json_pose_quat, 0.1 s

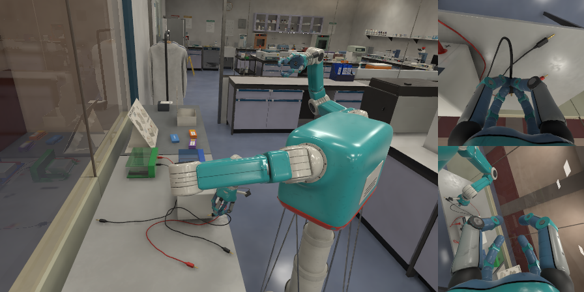R 338 -122 652, 13 97 -21, 95 -6 32, 39, tips 0 -27 123, 26 0 123, 0 26 123, -26 0 123. L 300 299 129, 17 26 -95, -96 -18 -22, 7, tips 0 7 121, 8 0 122, 0 -13 123, -15 0 123. Base. Camera -279 958 813, 61 -68 -41, -73 -69 5
{"right": {"position": [0.338, -0.122, 0.652], "rotation": [0.330, -0.494, -0.601, -0.535], "gripper": 0.039, "thumb": [0.000, -0.027, 0.123], "index": [0.026, 0.000, 0.123], "middle": [0.000, 0.026, 0.123], "ring": [-0.026, 0.000, 0.123]}, "left": {"position": [0.300, 0.299, 0.129], "rotation": [0.156, -0.769, 0.619, 0.017], "gripper": 0.007, "thumb": [0.000, 0.007, 0.121], "index": [0.008, 0.000, 0.122], "middle": [0.000, -0.013, 0.123], "ring": [-0.015, 0.000, 0.123]}, "base": [0.000, 0.000, 0.000]}

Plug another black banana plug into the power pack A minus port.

{"right": {"gripper": 0.040, "index": [0.027, 0.000, 0.123], "middle": [0.000, 0.027, 0.123], "ring": [-0.027, 0.000, 0.123]}, "left": {"position": [0.307, 0.249, 0.130], "rotation": [0.156, -0.759, 0.632, 0.015], "gripper": 0.000, "thumb": [0.000, -0.005, 0.113], "index": [-0.012, 0.000, 0.107], "middle": [0.000, 0.013, 0.107], "ring": [0.008, 0.000, 0.108]}}
